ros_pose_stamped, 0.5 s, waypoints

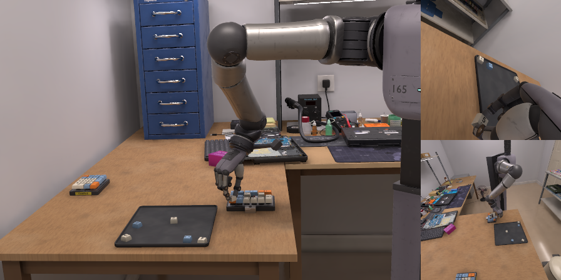R 224 -411 61, 0 0 -100, 100 -2 0, 5, tips 13 26 104, 14 51 106, 5 37 59, -8 34 52. Base. Camera 1040 461 464, -64 -74 -21, -75 66 -5
pose: {position: {x: 0.2240, y: -0.4106, z: 0.0612}, orientation: {x: 0.713, y: 0.701, z: 0.000, w: 0.002}}
gripper: {position: 0.0051}
thumb: {thumb_x: 0.0127, thumb_y: 0.0259, thumb_z: 0.1044}
index: {index_x: 0.0135, index_y: 0.0508, index_z: 0.1055}
middle: {middle_x: 0.0054, middle_y: 0.0366, middle_z: 0.0592}
ring: {ring_x: -0.0081, ring_y: 0.0340, ring_z: 0.0522}
base: {forward: 0.0000, left: 0.0000, turn_left: 0.000}

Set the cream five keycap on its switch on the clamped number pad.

pose: {position: {x: 0.1290, y: -0.4253, z: 0.0528}, orientation: {x: 0.934, y: 0.357, z: -0.002, w: 0.000}}
gripper: {position: 0.0000}
thumb: {thumb_x: 0.0128, thumb_y: 0.0295, thumb_z: 0.1037}
index: {index_x: 0.0135, index_y: 0.0474, index_z: 0.1046}
middle: {middle_x: 0.0054, middle_y: 0.0366, middle_z: 0.0590}
ring: {ring_x: -0.0081, ring_y: 0.0340, ring_z: 0.0521}
